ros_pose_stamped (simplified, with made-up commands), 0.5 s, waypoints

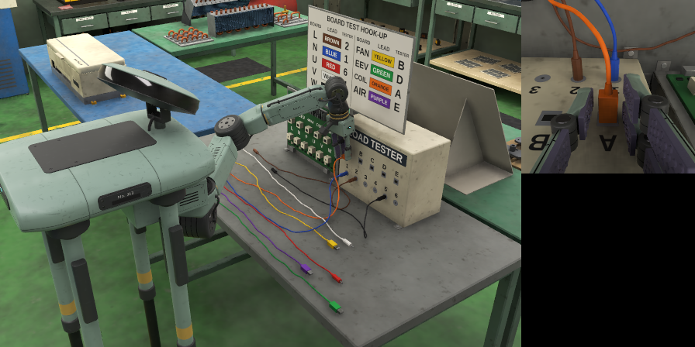R 835 70 1014, 19 0 -98, 0 100 0, 26. Base. Camera -327 -1225 1900, 47 74 -49, 84 -54 -2
pose: {position: {x: 0.8350, y: 0.0704, z: 1.0139}, orientation: {x: -0.001, y: 0.995, z: 0.000, w: 0.097}}
gripper: {position: 0.0262}
base: {forward: 0.0000, left: 0.0000, turn_left: 0.000}

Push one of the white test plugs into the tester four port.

pose: {position: {x: 0.7742, y: 0.0502, z: 1.0339}, orientation: {x: 0.087, y: 0.991, z: -0.009, w: 0.098}}
gripper: {position: 0.0302}
base: {forward: 0.0003, left: -0.0004, turn_left: 0.000}
